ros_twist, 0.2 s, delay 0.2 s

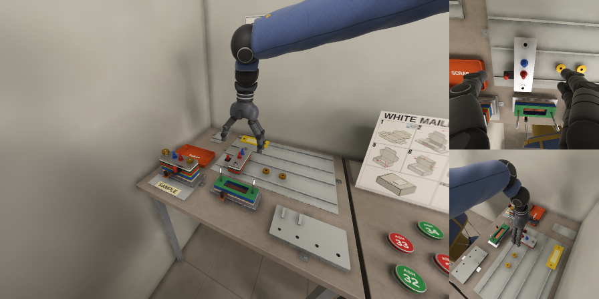R 714 2 124, 2 0 -100, -35 -94 -1, 145, tips 0 -85 177, 15 83 179, -15 83 179. Base. Head 7 34. Camera 144 7 471, 82 10 -56, 12 -99 0

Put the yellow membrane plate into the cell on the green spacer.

twist: {linear: {x: 0.128, y: -0.042, z: -0.023}, angular: {x: 0.15, y: -0.07, z: -1.05}}
gripper: {position: 0.118}
thumb: {thumb_x: 0.000, thumb_y: 0.016, thumb_z: 0.003}
index: {index_x: 0.000, index_y: -0.034, index_z: 0.003}
middle: {middle_x: 0.000, middle_y: -0.032, middle_z: 0.003}
cmd_vel: {linear: {x: 0.000, y: 0.000}, angular: {z: 0.00}}
head: {pan: 0.00, tilt: 0.00}
